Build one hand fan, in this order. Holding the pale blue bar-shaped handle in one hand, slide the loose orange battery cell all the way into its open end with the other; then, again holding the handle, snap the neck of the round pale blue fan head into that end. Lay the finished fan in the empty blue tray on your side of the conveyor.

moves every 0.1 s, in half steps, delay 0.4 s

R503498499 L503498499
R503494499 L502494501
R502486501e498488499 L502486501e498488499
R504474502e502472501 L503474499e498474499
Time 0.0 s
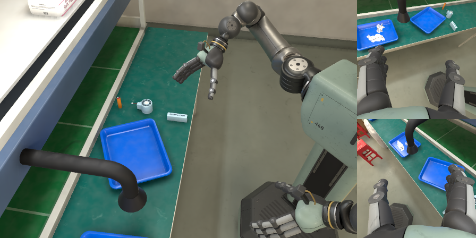C548 R510672447449562440427506568126t500425645i523574647m500574647r477574647e576662549 L558685340435563542552497585126t500576645i523426647m500426647r477426647e682629299

R504460502e500462500 L504460500e500462500
R504452500e493460497 L504452500e500458500
R503446499e489456495 L502446501e499454502
R503450499e493456497 L502452501e499456502
R502460501e498460499 L502460501e498460499
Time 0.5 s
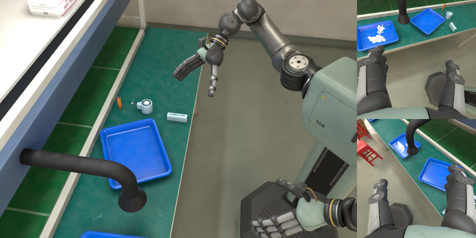C548 R510668447449562440427506568126t500425645i523574647m500574647r477574647e576659549 L557681340435563542552497585126t500576645i523426647m500426647r477426647e682627299

R502458501e498460499 L504458500e498460499
R503454499e498458499 L504456500e500458500
R504458500e498458499 L503460499e498460499
R504462500e500462500 L502462501e496462498
R503460499e498460499 L502458501e498460499
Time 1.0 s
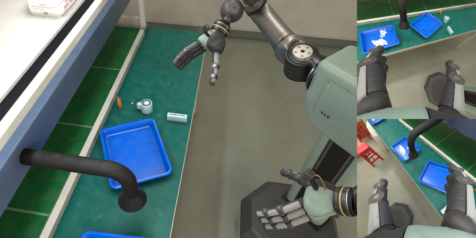C548 R510657447450562440427506568126t500425645i523574647m500574647r477574647e575648548 L558670340435563542552497585126t500576645i523426647m500426647r477426647e682615299

R502456501e496458498 L503456499e500458500
R502456501e496458498 L504458500e500458500
R504458500e500458500 L504460500e498458499
R504458500e500458500 L502458501e498458499
R502460501e500460500 L502460501e498460499
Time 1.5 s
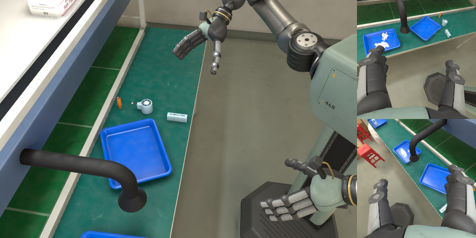C548 R510644447449562440427506568126t500425645i523574647m500574647r477574647e575636548 L558657340435563542552497585126t500576645i523426647m500426647r477426647e682604299

R502468501e504462502 L503468499e496464498
R504482500e505474503 L503482499e496476498
hold
hold
R502496501 L504498502
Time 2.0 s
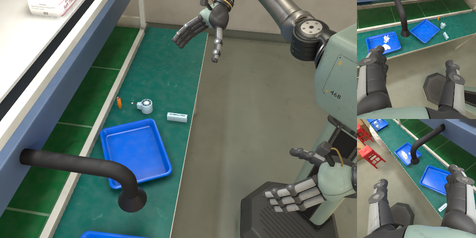C548 R510634447449562440427506568126t500425645i523574647m500574647r477574647e575625549 L558647340435563542552497585126t500576645i523426647m500426647r477426647e682592299

hold
hold
R503520508501502498500t500503500i500497500m500497500r500497500 L497512505502498501500t500497500i500503500m500503500r500503500e491512491
R501544516503504495500t500506500i500494500m500494500r500494500 L490528511502496501500t500493500i500507500m500507500r500507500e481522484
R496564522508506488500t500509500i500491500m500491500r500491500 L486540515504494502500t500490500i500510500m500510500r500510500
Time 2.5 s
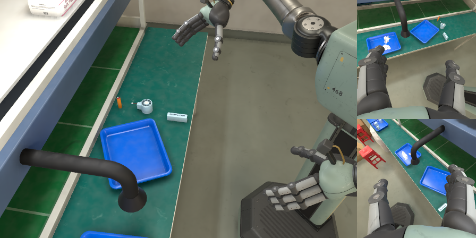C548 R510632447449562440427506568126t500425645i523574647m500574647r477574647e576622549 L558646340435563542552497585126t500576645i523426647m500426647r477426647e682589299

R490580526512506479500t500511500i500490500m500490500r500490500 L480546519504492502500t500489500i500511500m500511500r500511500
R482596525516508470500t500510500i500489500m500489500r500489500 L476554522504490500500t500490500i500511500m500511500r500511500
R475604524519510465500t500508500i500489500m500489500r500489500 L475560526504490500500t500492500i500511500m500511500r500511500
R471606524520512463500t500506499i500489499m500489499r500489499 L472568526505490503500t500494500i500511500m500511500r500511500
R471608524518516462500t500506499i500489499m500489499r500489499 L471572528505488503500t500494500i500511500m500511500r500511500
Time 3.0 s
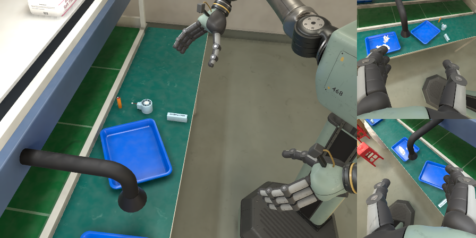C548 R509643451452568445430508571117t500432645i523566647m500566647r477566647e580622550 L555652343433562541549496587116t500568645i523434647m500434647r477434647e678593296

R474608523514520467500t500506500i500489500m500489500r500489500e440506472 L471572528505488503500t500494500i500504500m500504500r500504500e435526498
R477608525508524473500t500507499i500489500m500489500r500489500e463496480 L472570531508488502500t500493499i500504500m500504500r500504500e434530499
R484610530502528481500t500509499i500494500m500494500r500494500e488492492 L473572529510488502500t500492499i500503500m500503500r500503500e432540499
R489606532495532491500t500510500i500495500m500495500r500495500 L474572527510488502500t500498500
R498606537488538501500t500510500i500495500m500495500r500495500 L473572529510488502500t500482499i500512499m500512499r500512499
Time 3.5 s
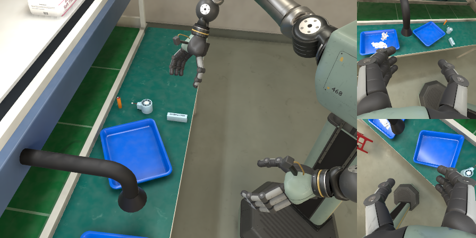C548 R502670457471587460441517579092t500442645i523551646m500551646r477551646e566621544 L547669349429560537541492591091t500558646i523449647m500449647r477449647e665598294

R507606541484542510500t500510500i500496500m500496500r500496500 L473572529510486502500t500499500i500501500m500501500r500501500
R517602548484544519500t500503500i500497500m500497500r500497500 L473572529510486502500t500498500
R528598553486544524500t500519498i500488499m500488499r500488499 L473572529509486500500t500503500e435558516
R538588556493542528500t500501500i500499500m500499500r500499500 L473570529508486502500e437556521
R547584560501538529500t500505500i500498500m500498500r500498500 L473570529506486501500e443564522
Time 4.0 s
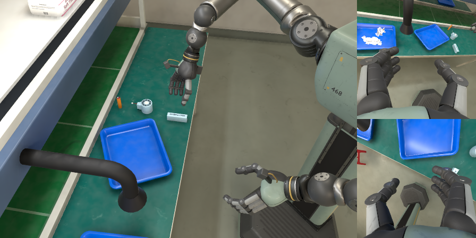C548 R497704467473590466471526592069t500454645i523540646m500540646r477540646e565618543 L537691358424556533530484594071t500547645i523458646m500458646r477458646e647609294

R550582562515532529500t500496500i500505500m500505500r500505500 L475566526506488501500e449564524
R550578562529528527500t500498500 L475558524505490503500
R541570553535522519500i500503500m500503500r500503500 L480550519504490502500
R530564543534516512500 L483544516504492502500
R512552526525510508500 L487532514504494502500
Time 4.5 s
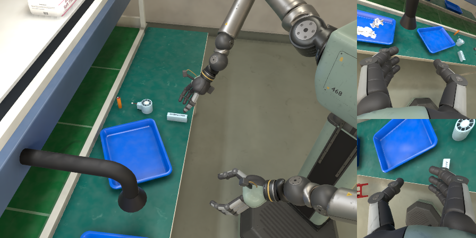C548 R505730483442579478500527596055t500462645i523535646m500535646r477535646e572616546 L529711366420553527518477596075t500548645i523454647m500454647r477454647e631626298

R501538512513508504500 L493524510502494501500
R498518504505504503500 L497510505
R501504498
hold
hold
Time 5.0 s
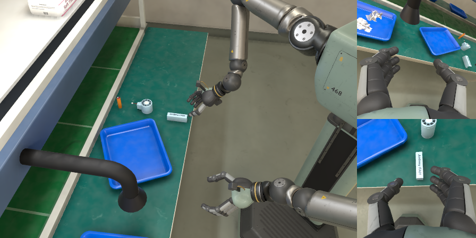C548 R512748496432572508513501599059t500461645i523538646m500538646r477538646e558632541 L523723370417551523511474596075t500547645i523454647m500454647r477454647e622639303

hold
hold
R503496499 L503498499
hold
L505496498
hold
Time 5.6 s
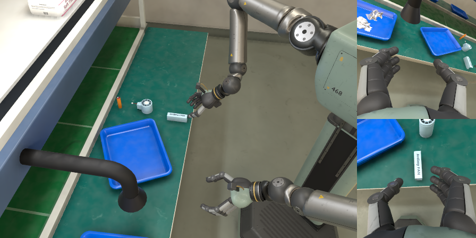C548 R511749496431572510514500599059t500461645i523538646m500538646r477538646e556636540 L523724371417551522510474596075t500547645i523454647m500454647r477454647e621640304

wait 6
R504498500
R506498501
hold
hold
hold
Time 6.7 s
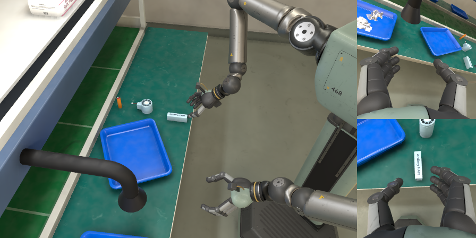C548 R511749496431572510514500599059t500461645i523538646m500538646r477538646e556636540 L523724371417551522510474596075t500547645i523454647m500454647r477454647e621640304

R495510502500502500500t500503500i500497500m500497500r500497500
R486524507t500505500i500495500m500495500r500495500
R480532508500502500500
R479534508t500505500i500495500m500495500r500495500
R479534508502502501500t500505500i500495500m500495500r500495500
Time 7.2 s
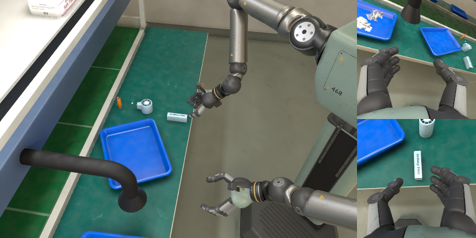C548 R512749496431572510514500599059t500461645i523538646m500538646r477538646e556636540 L523724371417551522510474596075t500547645i523454647m500454647r477454647e621640304

R480530506t500505500
R483524503t500505500i500495500m500495500r500495500
R489514504t500505500i500495500m500495500r500495500
R495506502t500505500i500495500m500495500r500495500
Rt500505500i500495500m500495500r500495500
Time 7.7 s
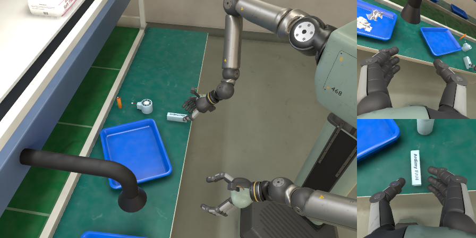C548 R505759498431572512516500599047t500467645i523531646m500531646r477531646e553641538 L523724371417551522510474596075t500547645i523454647m500454647r477454647e621640304

Rt500505500i500496500m500496500r500496500
Rt500505500i500496500m500496500r500496500
Rt500505500i500496500m500496500r500496500
Rt500505500i500496500m500496500r500496500
Rt500505500i500496500m500496500r500496500
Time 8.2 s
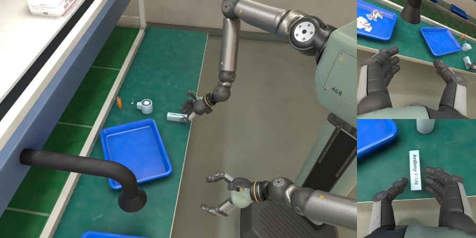C548 R503762499431572512516500599034t500473645i523525646m500525646r477525646e552644536 L523724371417551522510474596075t500547645i523454647m500454647r477454647e621640304

Rt500505500i500496500m500496500r500496500
Rt500505500i500496500m500496500r500496500
Rt500499500i500496500m500501500r500496500
Ri500496500r500496500
Ri500496500r500496500
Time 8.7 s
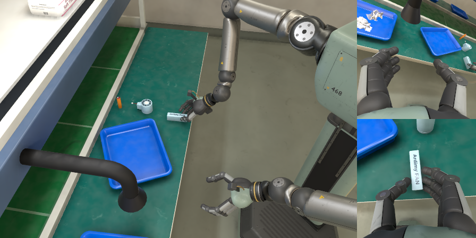C548 R503762499431572512516500599022t500480645i523519646m500520646r477519646e552644536 L523724371417551522510474596075t500547645i523454647m500454647r477454647e621640304

Ri500496500r500496500
Ri500496500r500496500
Ri500496500r500496500
Ri500496500r500496500
Ri500495500r500495500
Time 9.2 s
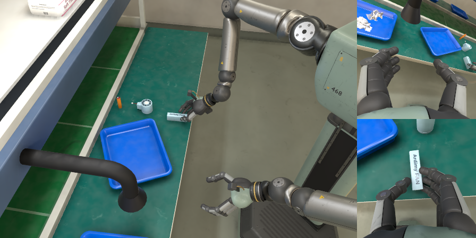C548 R503762499431572512516500599024t500479645i523514646m500521647r477514646e552644536 L523724371417551522510474596075t500547645i523454647m500454647r477454647e621640304

Ri500495500r500495500
Ri500495500r500495500
Rt500506498i500498499m500496499r500498499
Rt500501500i500499500m500499500r500499500
Rt500505500i500499500m500495500r500499500
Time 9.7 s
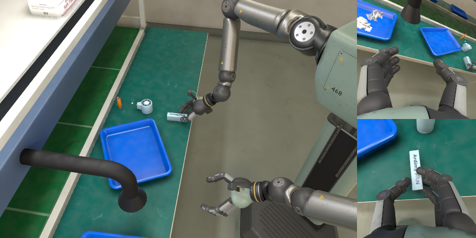C548 R503762499431572512516500599024t500479645i523508646m500521647r477508646e552644536 L523724371417551522510474596075t500547645i523454647m500454647r477454647e621640304

Rt500504499i500498499m500497499r500498499
Rt500511496i500494498m500494498r500494498
R503494499498502499500t500515493i500492496m500491496r500492496
R503478493494508495500
R504460482488512492500t500513495i500495498m500487496 L502500501
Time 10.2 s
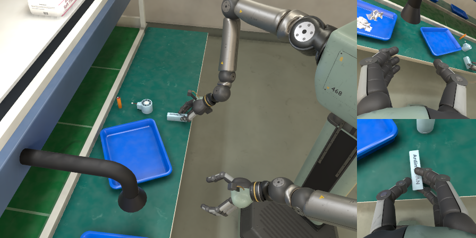C548 R503762499431572512516500599021t500481645i523505646m500520647r477505646e552644536 L523724371417551522510474596075t500547645i523454647m500454647r477454647e621640304

R506450465480518491500m500486496r500495499
R506450450470522488500
R508456437465524485500 L503498499502502501500
R508464426462524486500
R508470422461526484500 L504500497500500500500
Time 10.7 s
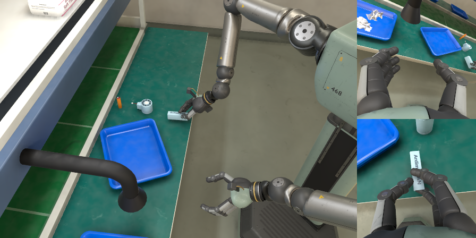C548 R503757496435575511523505597019t500485643i523497643m500521647r477501644e553639538 L523724371417551522510474596075t500547645i523454647m500454647r477454647e621640304

R507474419460526481500i500499500m500485495r500494497
R507478419463524480500
R508480418465524477500
R506480417466526473500
R504482418467526471500 L503500499
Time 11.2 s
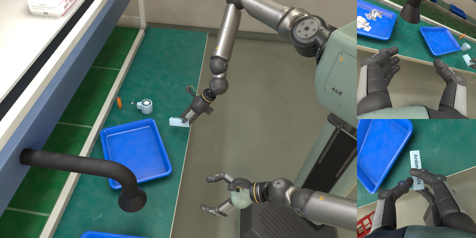C548 R505747477447585497547532582018t500485644i523496643m500521647r477501645e555635539 L523724371417551523511474596075t500547645i523454647m500454647r477454647e621641304

R503484419470526470500
R503484419472526467500 L502500501
R504484422475526464500
R501486428478526463500e460512459
R500486429480524462500e460510454 L503498499502502501500
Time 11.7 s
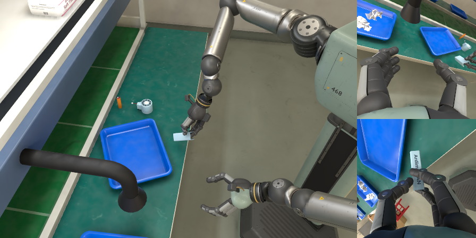C548 R506743456463591481570541559018t500485644i523495643m500521647r477500645e549639534 L523724371417551523510474596075t500547645i523454647m500454647r477454647e621641304

R497484432482524463500e465516457
R500488436486526460500 L503500499
R498488439488526459500
R496486443490524460500
R495486445490524460500
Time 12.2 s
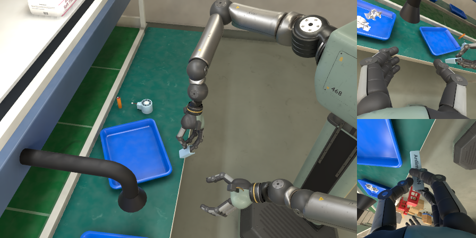C548 R506739435488593465592523531018t500485644i523495643m500521647r477500645e539643524 L523725371417551524511473596075t500547645i523454647m500454647r477454647e621641304

R495486446493524459500 L504500500
R494486448494524457500
R491484449496524456500
R491484449498524457500
R492482447500524458500
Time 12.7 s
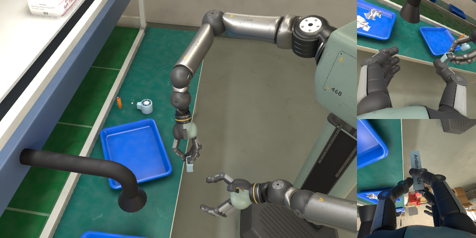C548 R506736417516587454599484504018t500485644i523495643m500521647r477500645e531648512 L523725371417551524511473596075t500547645i523454647m500454647r477454647e621641304

R491482445500524458500
R490476438501524456500 L503500499
R489474430501522456500 L503500499501500503500
R491474425499520464500
R496474425499518473500m500484495r500495498
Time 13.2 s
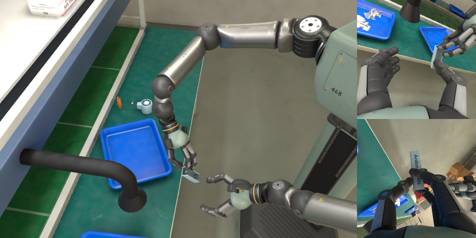C548 R503732402538575446582446484018t500485644i523495643m500521647r477500645e525653496 L523725371417551524511473596075t500547645i523454647m500454647r477454647e621641304

R499478437498514481500
R502482454497510488500 L504498502
R504490478
hold
hold
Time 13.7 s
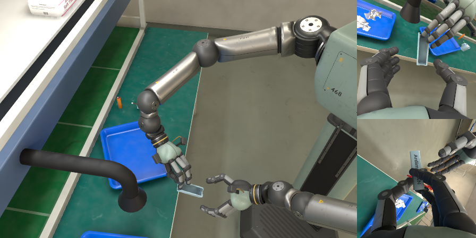C548 R501726383550559437555422470018t500485644i523495643m500521647r477500645e521657475 L523726371417550524512473596075t500547645i523454647m500454647r477454647e621642304

hold
R503498499
hold
hold
hold
L494506499504504502500t500497500i500503500m500503500r500503500
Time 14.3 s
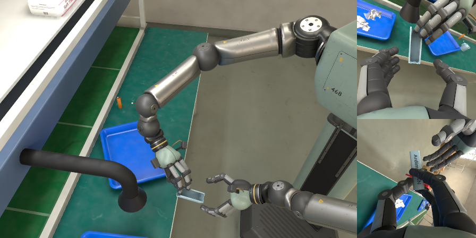C548 R500724379551557435551420470018t500484644i523495643m500521647r477500645e521658471 L523726371417550524512473596075t500547645i523454647m500454647r477454647e621642304

L483512499508506502500t500493500i500507500m500507500r500507500
L476518500508506502500t500490500i500510500m500510500r500510500
L471518504507504503500t500489500i500512500m500512500r500512500
L472516507505502503500t500489500i500512500m500512500r500512500
L476512509t500488500i500512500m500512500r500512500
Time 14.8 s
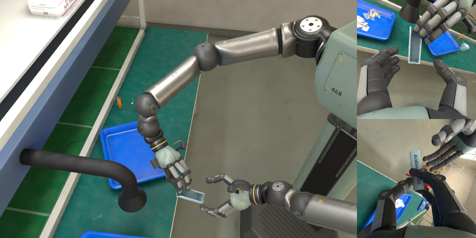C548 R500724378551557435551420470018t500484644i523495643m500521647r477500645e521658470 L522726371417549526513472595075t500547645i523455647m500455647r477455647e621643304

L483508507t500488500i500512500m500512500r500512500
L488506506t500487500i500512500m500512500r500512500
Rt500511496m500484494 L495502502t500488500i500506500m500506500r500506500
Lt500494500i500501500m500506500r500506500
Lt500482494i500510497m500509497r500509497
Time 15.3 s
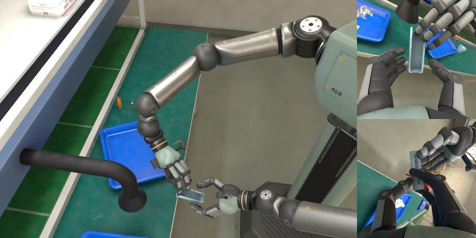C548 R500724378551557435551420470018t500484644i523495643m500521647r477500645e521658470 L515731372417546531516467593046t500534645i523470647m500470647r477470647e618649308

Lt500467483i500519493m500519493r500519493
Lt500457473i500526489m500525489r500524489
Lt500459475i500524490m500524490
Lt500457473i500527489m500527489r500527489
Lt500457473i500528489
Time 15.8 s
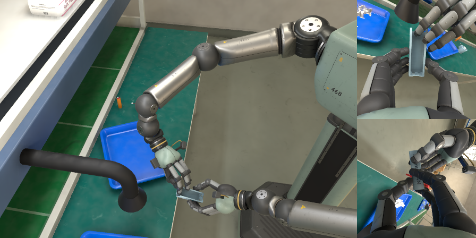C548 R500724378550557435551420470018t500484644i523495643m500520647r477500645e521658470 L513732373417546531516467593029t500525646i523477647m500478648r477478648e617650309

Lm500528488
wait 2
Rt500509498i500504502m500487496r500501501
Rt500494504i500522509m500503502r500517506
Rt500467507i500551510m500521504r500566505
Rt500448503i500563505m500540503r500589491
Rt500449499i500553499m500539501r500585478
Rt500462494i500533495m500530497
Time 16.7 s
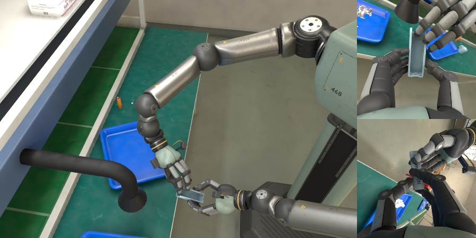C548 R500724378551557435551420469018t500484644i523495643m500520647r477500645e521658470 L513732373417546531516467593027t500523645i523478647m500478647r477479647e616650309

Ri500521494m500521495r500521486
Rr500508493
Rt500495498
R498492510501498503500t500501499i500499499m500498499
R484482528504492511500t500505499i500494499m500493499
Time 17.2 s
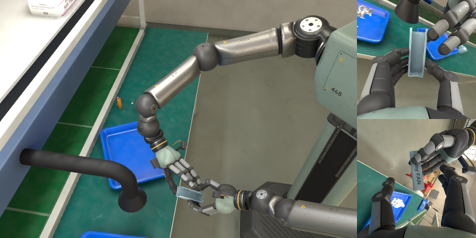C548 R500724378551557435551420470108t500435649i523562651m500560651r477594636e521658470 L513732373417546531516467593027t500523645i523478647m500478647r477479647e616650309

R469482552504486520500t500509500i500490500m500490500
R458492573503482530500t500510499i500490499m500490499
R451506590504478542500t500510500i500489500m500489500
R449520598504476548500t500508500i500489500m500489500
R450528600508474548500t500507500i500489500m500489500
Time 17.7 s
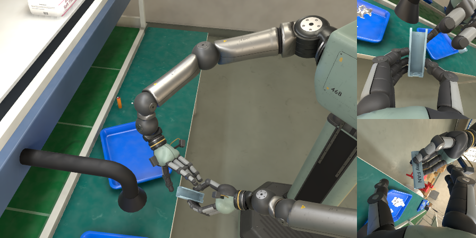C548 R498723381550559437555422470123t500428646i523570647m500569647r477602629e520655470 L513732373417546531516467593027t500523645i523478647m500478647r477479647e616650309

R452530601513472548500t500506499i500489500m500488500
R451530603518470546500t500507499i500488500m500488500 L503498499
R450530605521468543500t500508499i500488500m500488500
R450524605526468539500t500509500i500488500m500488500
R453520608531468537500t500509500i500488500m500488500e502472510
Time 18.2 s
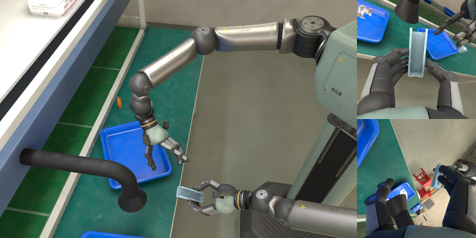C548 R484727405536578449584449482094t500441646i523553647m500553647r477602629e520646480 L513732373417546531516467593027t500523645i523478647m500478647r477479647e616650309

R453516608533468533500t500510500i500489500m500490500
R454510606534468532500t500510500i500495500m500495500
R453508608536468531500t500510500i500496500m500496500
R455506609539468530500t500510500m500498500
R455502609540468528500t500511500i500498500
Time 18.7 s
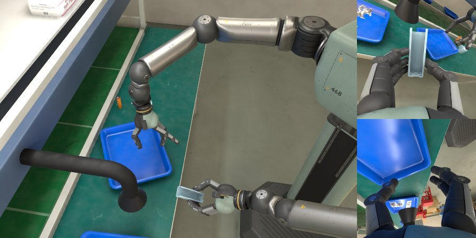C548 R469735435513596475599487505067t500451645i523537647m500536647r477602629e521639488 L513732373417546531516467593027t500523645i523478647m500478647r477479647e616650309

R455500609541468526500t500504499i500495499m500496499r500499501
R453500608541468526500t500501500i500499500m500499500r500501500
R453500608542470524500t500502500
R455502609542470524500t500503500i500499500m500499500
R452504610543470525500t500510498i500493498m500493498r500497503e511526523
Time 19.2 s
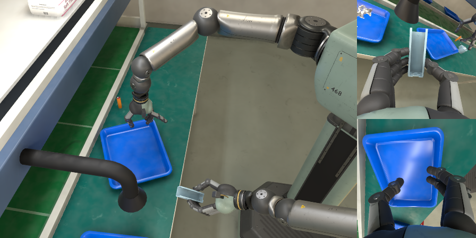C548 R455737466489599509593507535048t500464645i523530647m500529647r477602629e522636493 L513732373417546531516467593027t500523645i523478647m500478647r477479647e616650309

R455510603542472522500t500502500i500501500m500501500r500501499e510532525
R460516589537474520500t500501500e509536518
R466520568529478518500r500502498e506530510
R477522544519484516500e504530502
R488516521511490510500r500502498e504522502
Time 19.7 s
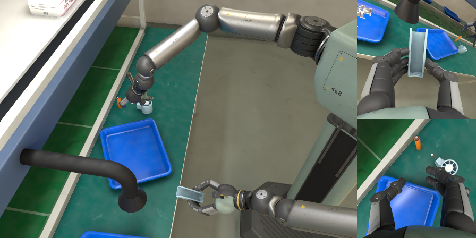C548 R441738496461584538577507563040t500469645i523527646m500527646r477601630e524638500 L513732373417546531516467593027t500523645i523478647m500478647r477479647e616650309

R498508508
R502500501499498502500
hold
hold
hold
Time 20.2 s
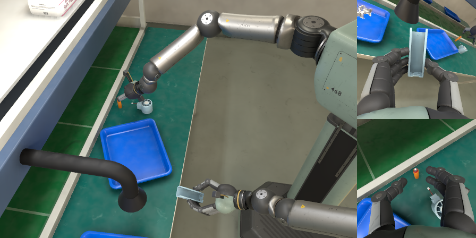C548 R432743513443567548564499577041t500470645i523529646m500529647r477601631e526645504 L513732373417546531516467593027t500523645i523478647m500478647r477479647e617650309

hold
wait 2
R494508504t500501500i500499500m500498500r500502498
R487522509t500504500i500495500m500495500
R482530516
R479532517t500504500i500495500m500495500
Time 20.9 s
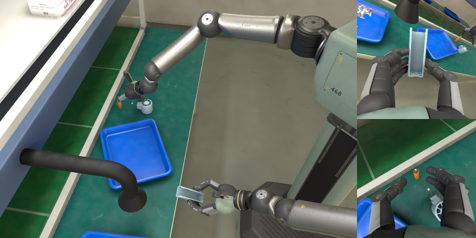C548 R431743513442567547563500578041t500470645i523529646m500529647r477601631e527645504 L513732373417546531516467593027t500523645i523478647m500478647r477479647e617650309

R479532517t500504500i500495500m500495500
R481528517t500504500i500495500m500495500
R487520514t500504500i500495500m500495500
R491512509t500504500i500495500m500495500
R497504505t500504500i500495500m500495500
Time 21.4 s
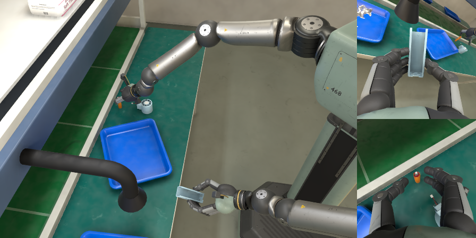C548 R427750516442567547563500578033t500473645i523524646m500524646r477600632e525651498 L513732373417546531516467593027t500523645i523478647m500478647r477479647e617650309

Rt500504500i500495500m500495500
Rt500504500i500495500m500495500
Rt500504500i500495500m500495500
Rt500504500i500495500m500495500
Rt500499500i500495500m500500499
